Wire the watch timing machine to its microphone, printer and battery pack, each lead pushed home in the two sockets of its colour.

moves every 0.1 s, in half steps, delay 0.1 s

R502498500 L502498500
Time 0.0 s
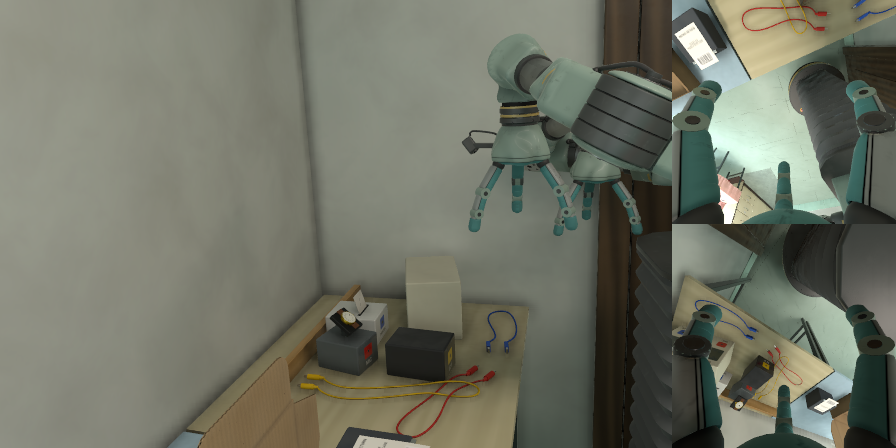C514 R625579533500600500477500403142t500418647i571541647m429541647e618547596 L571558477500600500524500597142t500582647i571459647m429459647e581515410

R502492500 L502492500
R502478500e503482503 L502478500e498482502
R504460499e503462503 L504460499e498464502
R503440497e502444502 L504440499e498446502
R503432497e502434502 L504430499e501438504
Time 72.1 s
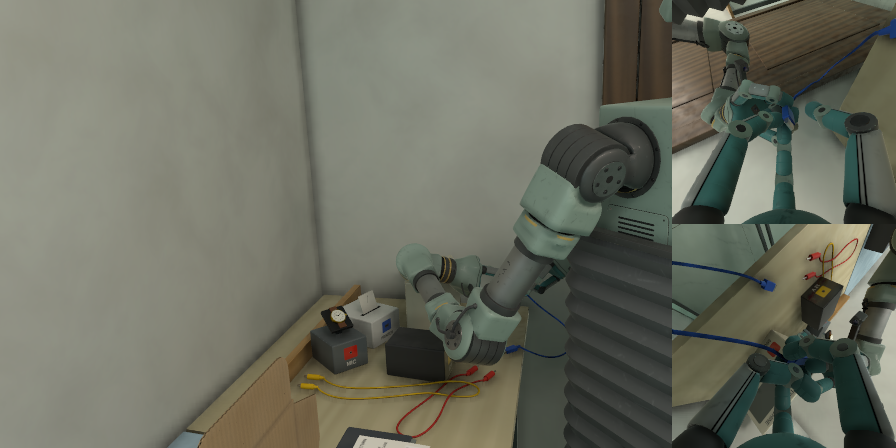C514 R598627565426563476437423493014t500527599i507503631m490503631e696619543 L592620566593533514471593475019t500536647i507496647m492496647e554616491

hold
Lt500490502
Lt500492504
Lt500491503
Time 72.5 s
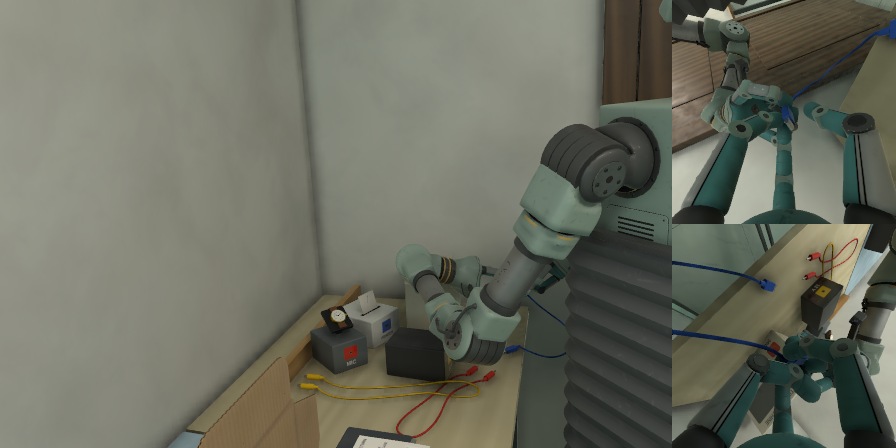C514 R598627565426563476437423493014t500527598i507503631m490503631e696619543 L592620566594532514472593475016t500531648i507496647m492496647e554616491

Lt500487500
Lt500483497
Lt500483496
Lt500487496
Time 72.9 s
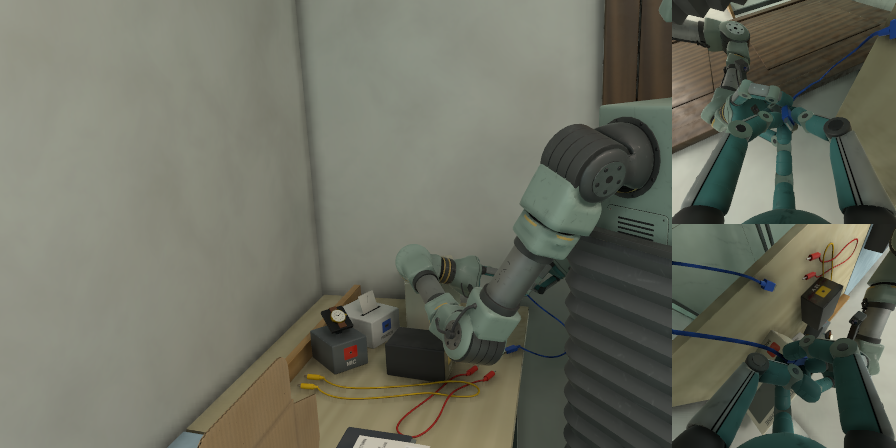C514 R598627565426563476437423493014t500527598i507503631m490503631e696619543 L592620566594532514472593475008t500519650i507495647m492496647e554616491

Lt500482493i499503499m501502499
Lt500480491i498506498m502505499
Lt500479490i498509497m503508498
Lt500479488i495514495m504510497
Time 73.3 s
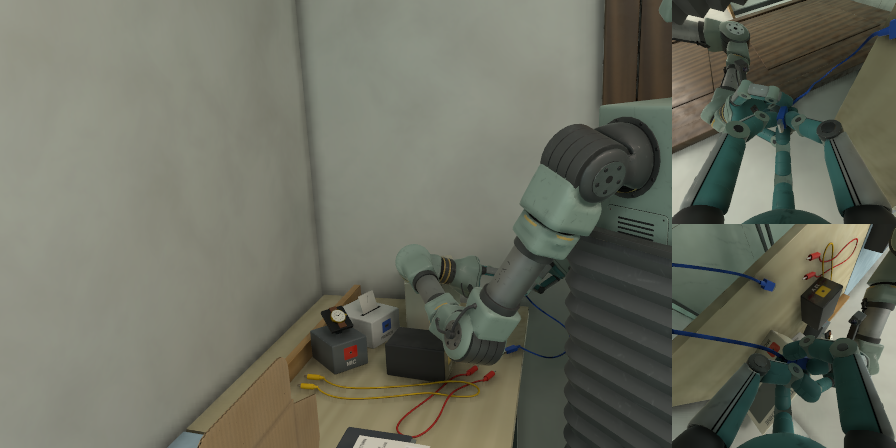C514 R598627565426563476437423493014t500527599i507503631m490503631e696619543 L592621566594532514472593475006t500510648i509491648m491493648e554616491

Lt500481488i491518492m506509496
Rm505498497 Lt500482487i491519491m508509494
hold
Rt500500501m506497497
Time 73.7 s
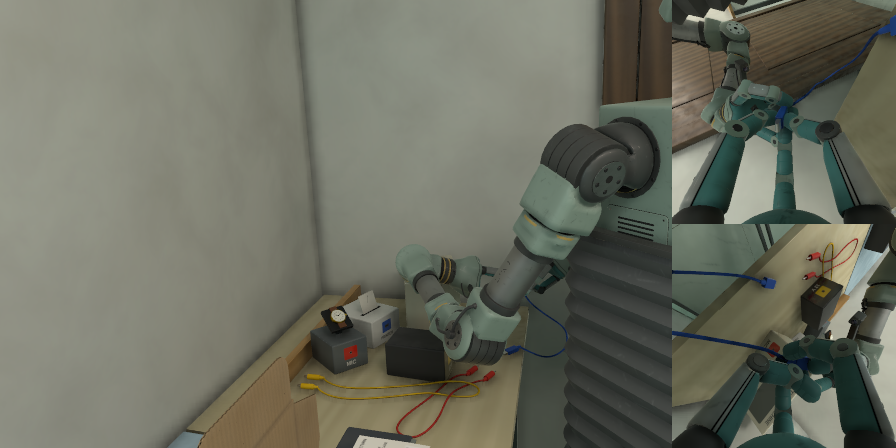C514 R598627565426563476437423493014t500527598i507503631m490504631e696619543 L592621566594532514472593475004t500507646i512492649m492497647e554616491

hold
Rt500501502 L502494500493498508500
L506492499482496520500
L508488500473492534500
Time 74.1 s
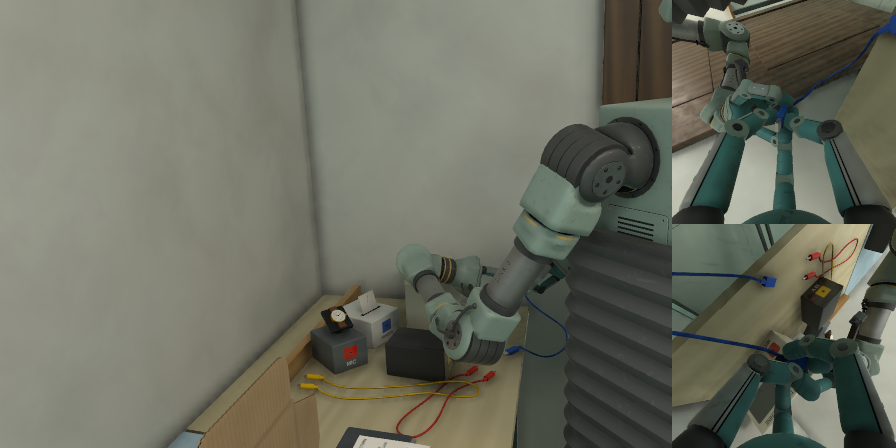C514 R598627565426563476437423493014t500528600i508503631m491503631e696619543 L592620566593534514471592474004t500507646i513493649m492497647e554616491

L510484500468488542500e461472520
L513484501467484546500e461468527
L515484501467482546500e462464533
L513486501471484539500
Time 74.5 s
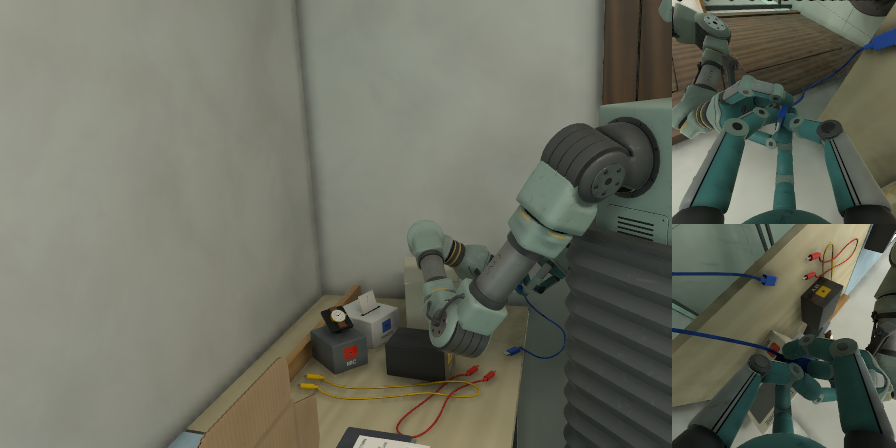C514 R598627565426563476437423493014t500528601i508502631m491503631e696619543 L593619566584553512456580458004t500507646i514493649m492497647e549612493

L508490498483488524500t500503502m501499500
Lt500505503
Rm506497497 L502498498t500506504
Rt500500501 Lt500501502
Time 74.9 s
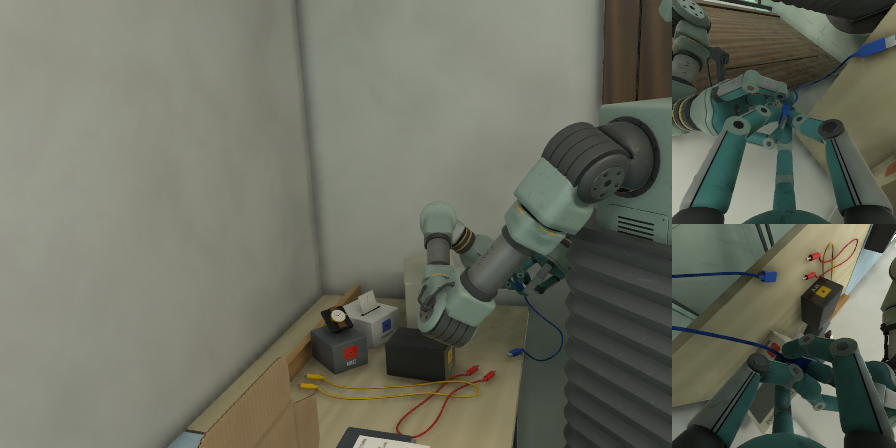C514 R598627565426563476437423493014t500528601i508502631m492502631e696619543 L594618566573568511447565446007t500513649i514499648m493497647e544608497

Lt500492498
Rt500499498 Lt500483492i491512492
Rt500499499m505498497
Lt500507500i503500500m493496500
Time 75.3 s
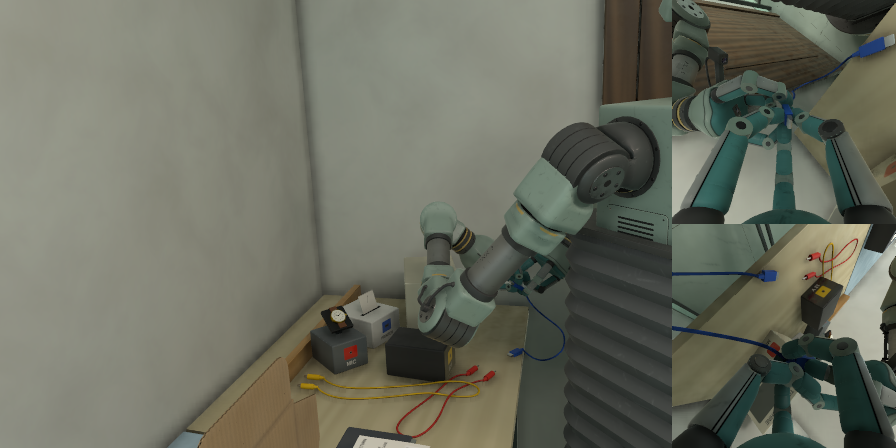C514 R598627565426563476437423493013t500528600i508501630m492501631e696619543 L594619566573568511447565446007t500515650i512500647m493496647e544608497

Lt500508498i507496500
Lt500508498m493496500
Lt500508497i506495499m496497500
Lt500511499i500496500
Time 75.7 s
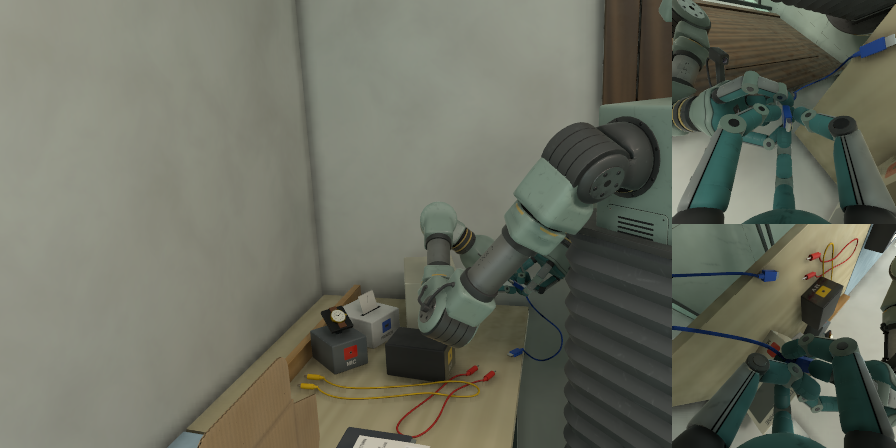C514 R598627565426563476437423493013t500527600i508501630m492501631e696619543 L594619566573567511448565446021t500522648i518497647m487493647e544608497

Lt500514500i497496500
Lt500509500
Lt500504500
Lt500500499i499499500
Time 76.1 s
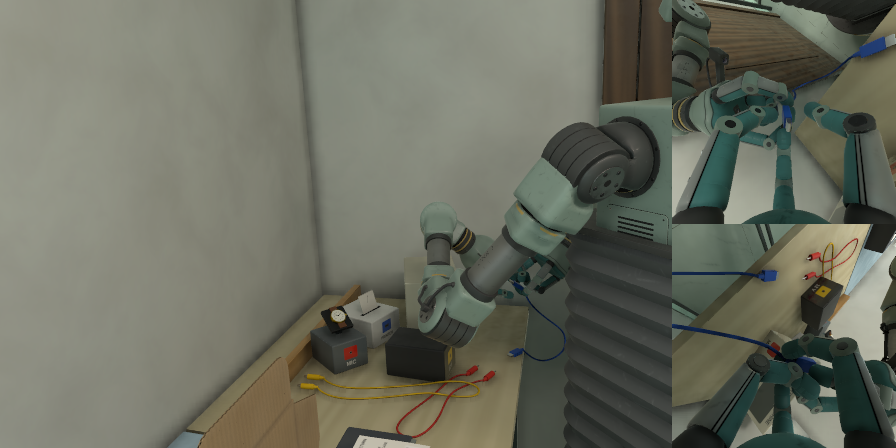C514 R598627565426563476437423493013t500527601i508501630m492501631e696619543 L594619566573567511448565446031t500535647i516492647m485491647e544608497

Li499499500
Lt500499500
Lt500499500
hold
hold
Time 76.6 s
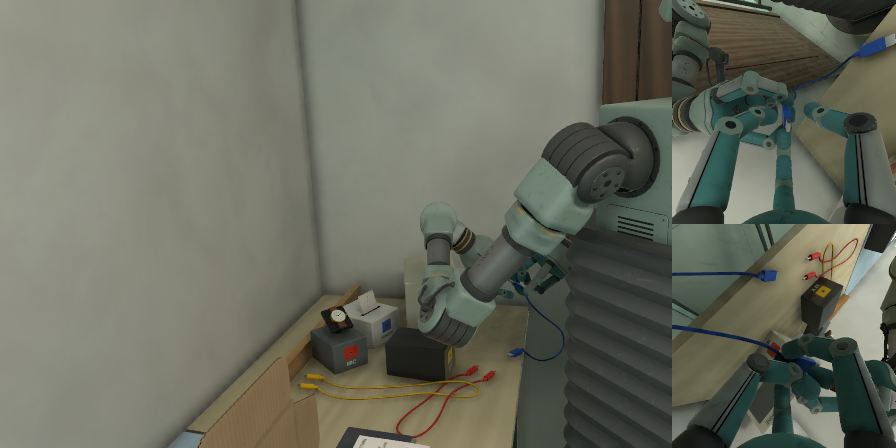C514 R598627565426563476437423493013t500527600i508501630m492501631e696619543 L594619566573567511448565446030t500534647i515491647m485491647e544608497

hold
L502492500
L500488502
L495478503
L488472502
L480464500
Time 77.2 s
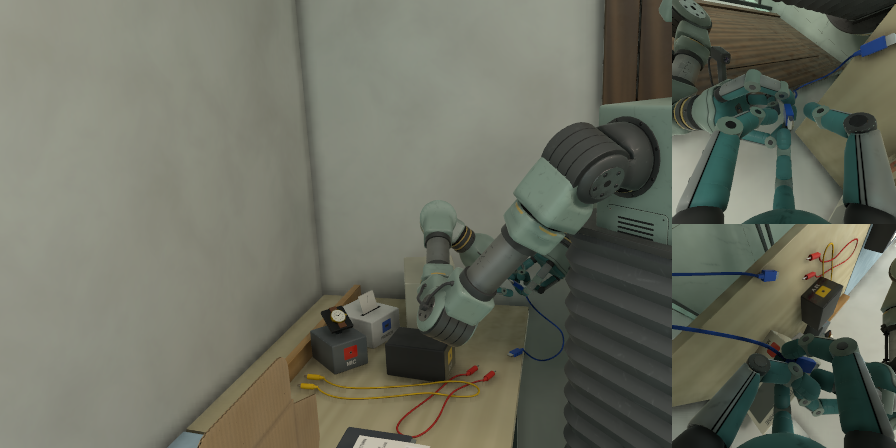C514 R598627565426563476437423493013t500527600i508501630m492501631e696619543 L594617567573567510447565446029t500534647i515492647m485491647e544607497

L475462499
L475466497
L481474496
L489484496
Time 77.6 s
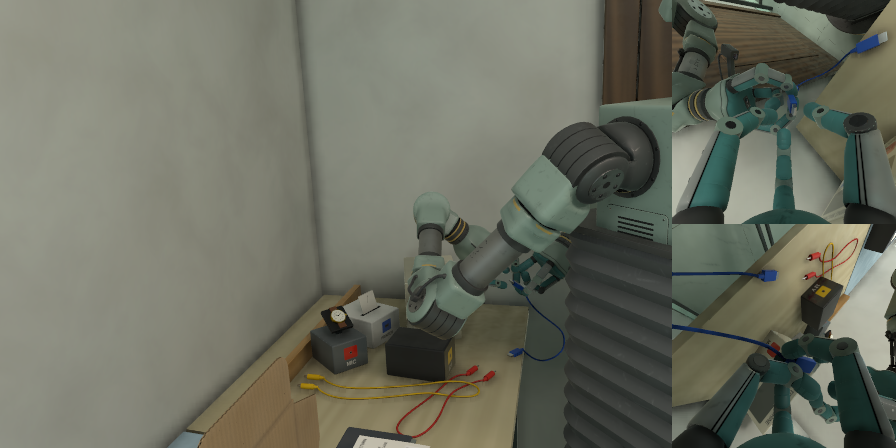C514 R598627565426563476437423493013t500527600i508501630m492501631e696619543 L591613567573567511448565446029t500534647i515492647m485491647e539603498

hold
hold
hold
R494484501 L489480494504504501500t500496497i503498492m497498492e495494503
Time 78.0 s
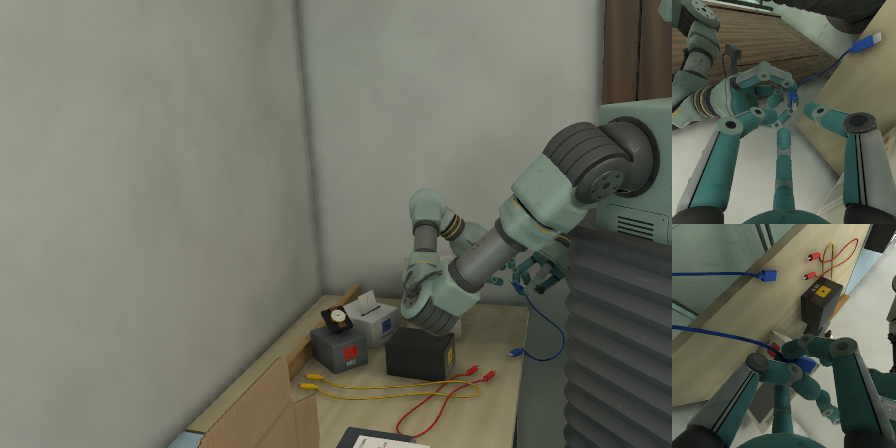C514 R598627565426563476437423493013t500527600i508501630m492501631e696619543 L589610567573567511448565446029t500534647i515491647m485491647e537602498

R482474502502500500500 L472462485513508501500t500491490i507496488m492496488
R461466498505496497500 L443454473531514502500t500491487i506496488m494497488
R439468492509494492500 L418458462546522503500m495497492
R425472485512490489500e417474534 L401466456558526504500i502499497m498499497e472502434
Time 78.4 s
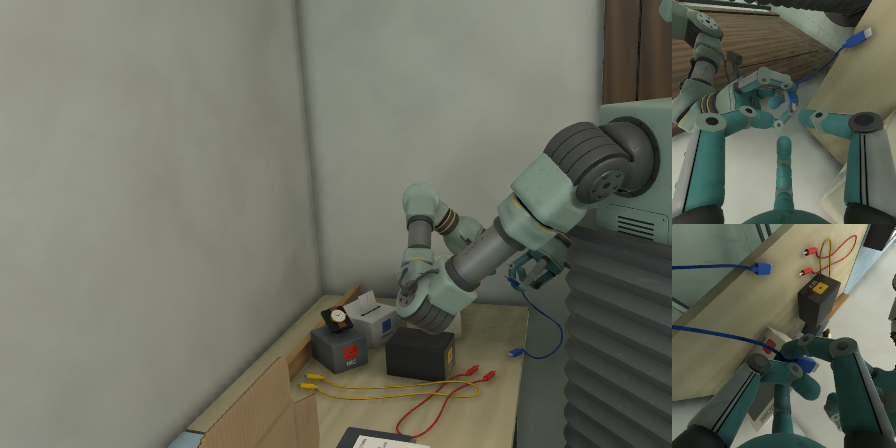C514 R595624565427564477436423492013t500527600i508501630m492501631e694618546 L584606565573567513445570454030t500525636i519489635m480489635e535600497

R421474482514488487500e409472532 L394470453563528507500t500500498e480504435
R424478481514488487500 L403474457557526506500t500500498e486504442
R433478482512490489500 L419480464544520507500t500500499e486502454
R445482483510492492500 L459496480528512504500e501508475
